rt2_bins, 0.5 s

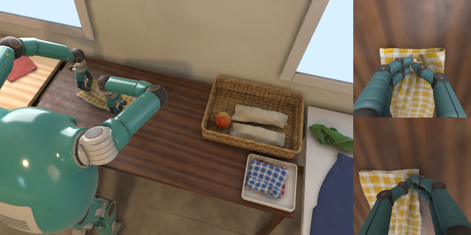R 450 -83 784, 10 -11 -99, -98 18 -12, 0, tips 0 -6 146, 12 4 147, -12 3 148. L 551 148 781, 0 0 -100, 98 -20 0, 0, tips 0 7 146, 12 -7 146, -12 -5 147. Base. Camera -381 -610 2050, 56 15 -81, 28 -96 2

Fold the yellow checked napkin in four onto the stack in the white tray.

0 128 128 128 128 128 128 242 128 111 131 128 144 131 128 145 131 126 129 128 128 128 128 207 128 149 130 128 109 130 128 107 130 128 128 128
